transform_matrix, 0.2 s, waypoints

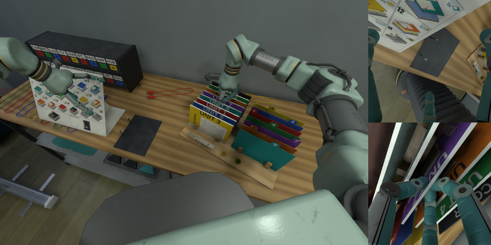R 571 -318 154, 1 0 -100, 67 -74 1, 0, tips 0 -10 146, 5 4 145, -5 4 145. L 633 255 233, 21 -40 -89, 53 -72 45, 142, tips 0 82 147, 71 -41 147, -71 -41 147. Base. Head -13 52. Camera 101 -17 652, 59 -14 -79, -23 -97 0
right matrix: 0.740 0.672 0.010 0.571 0.672 -0.740 -0.001 -0.318 0.007 0.008 -1.000 0.154; gripper: 0.000; thumb: 0.000 -0.010 0.146; index: 0.005 0.004 0.145; middle: -0.005 0.004 0.145
left matrix: 0.821 0.529 0.214 0.633 0.568 -0.720 -0.399 0.255 -0.057 0.449 -0.892 0.233; gripper: 0.142; thumb: 0.000 0.082 0.147; index: 0.071 -0.041 0.147; middle: -0.071 -0.041 0.147
base: 0.000 0.000 0.000
head: -0.228 0.909

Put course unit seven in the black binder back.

right matrix: 0.740 0.672 0.011 0.571 0.672 -0.740 -0.001 -0.318 0.007 0.008 -1.000 0.155; gripper: 0.040; thumb: 0.000 0.019 0.124; index: -0.028 -0.017 0.111; middle: 0.028 -0.016 0.111
